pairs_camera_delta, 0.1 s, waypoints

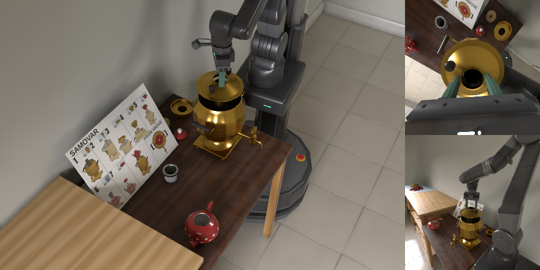R 63 -204 1674, -1 69 73, -12 -72 68, 57. Camera 1429, 0 -69 -73

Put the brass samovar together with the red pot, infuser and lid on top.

position x=+0 y=+7 z=+8 rotation rx=+0.4 ry=-0.2 rz=-0.2 grip=-12
